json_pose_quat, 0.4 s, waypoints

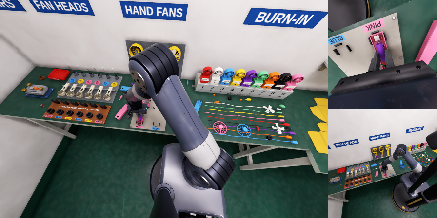R 343 356 32, 0 0 -100, 1 100 0, 17. Base. Camera 6 162 743, 49 6 -87, 11 -99 0
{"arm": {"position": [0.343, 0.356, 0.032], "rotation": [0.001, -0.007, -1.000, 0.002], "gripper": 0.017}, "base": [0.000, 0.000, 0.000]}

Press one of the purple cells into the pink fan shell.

{"arm": {"position": [0.343, 0.356, 0.025], "gripper": 0.012}}
